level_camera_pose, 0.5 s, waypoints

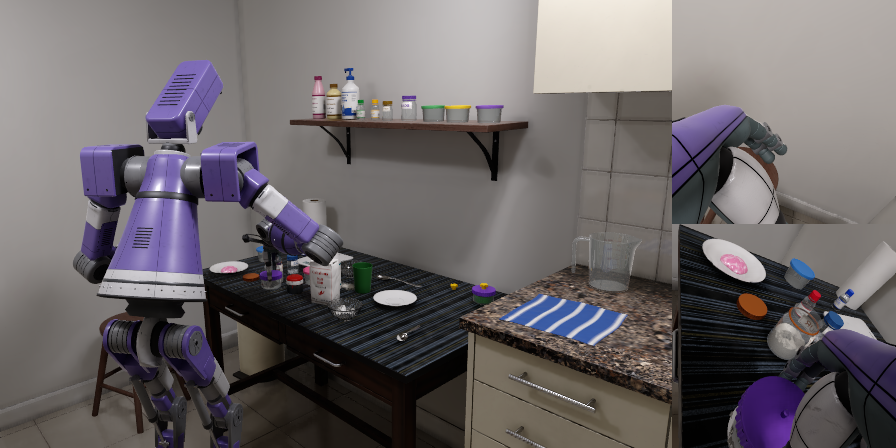R -246 610 1828, 0 100 0, -4 0 100, 71, tips 15 6 124, 24 92 125, 6 92 125, -10 43 56. L -633 529 2051, 32 57 75, 92 0 -39, 92, tips 15 7 124, 24 -100 125, 6 -100 125, -10 -40 66. Base. Camera 710, -1 23 97, 100 2 0
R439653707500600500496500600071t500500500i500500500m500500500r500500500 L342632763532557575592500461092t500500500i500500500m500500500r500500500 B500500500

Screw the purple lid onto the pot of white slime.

R438647710499600500438499579056t502536494i498481500m500482498 L344632761535556575591499458092
